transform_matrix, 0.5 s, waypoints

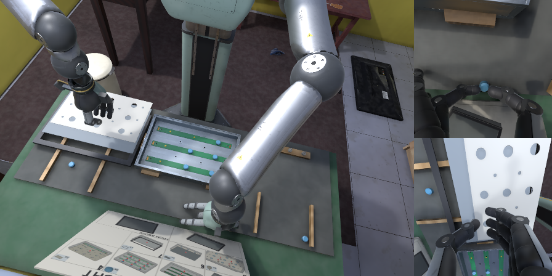R 450 -242 947, 1 0 -100, -100 0 -1, 10, tips 0 -15 145, 23 13 146, 0 13 146, -23 13 146. L 664 196 854, 0 1 -100, 0 100 1, 12, tips 0 17 129, 23 -101 130, 0 -12 131, -23 -100 132. Base. Camera 792 114 1608, -48 -1 -88, -21 97 11
right matrix: -0.004 -1.000 0.007 0.450 -1.000 0.004 0.004 -0.242 -0.004 -0.007 -1.000 0.947; gripper: 0.010; thumb: 0.000 -0.015 0.145; index: 0.023 0.013 0.146; middle: 0.000 0.013 0.146; ring: -0.023 0.013 0.146
left matrix: -1.000 -0.004 0.004 0.664 -0.004 1.000 0.014 0.196 -0.004 0.014 -1.000 0.854; gripper: 0.012; thumb: 0.000 0.017 0.129; index: 0.023 -0.101 0.130; middle: 0.000 -0.012 0.131; ring: -0.023 -0.100 0.132
base: 0.000 0.000 0.000

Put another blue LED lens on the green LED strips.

right matrix: -0.004 -1.000 0.007 0.450 -1.000 0.004 0.003 -0.242 -0.003 -0.007 -1.000 0.947; index: 0.023 0.014 0.146; middle: 0.000 0.014 0.146; ring: -0.023 0.014 0.147
left matrix: -1.000 -0.004 0.004 0.664 -0.004 1.000 0.014 0.196 -0.004 0.014 -1.000 0.865; gripper: 0.000; thumb: 0.000 0.013 0.127; index: 0.023 -0.089 0.140; middle: 0.000 -0.006 0.128; ring: -0.023 -0.093 0.137
